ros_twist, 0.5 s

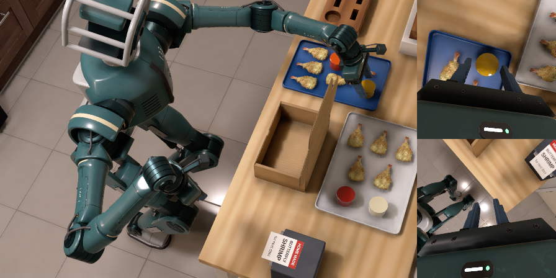R 376 -298 208, 19 32 -93, 86 -51 -1, 30. L 682 261 44, 40 2 -92, 2 -100 -1, 65. Base. Camera 781 -859 1563, -27 45 -85, 93 36 -11

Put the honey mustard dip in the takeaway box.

right_twist: {linear: {x: 0.000, y: 0.000, z: 0.000}, angular: {x: 0.00, y: 0.00, z: 0.00}}
right_gripper: {position: 0.030}
left_twist: {linear: {x: 0.015, y: 0.000, z: -0.034}, angular: {x: 0.00, y: 0.00, z: -0.01}}
left_gripper: {position: 0.065}
cmd_vel: {linear: {x: 0.000, y: 0.000}, angular: {z: 0.000}}
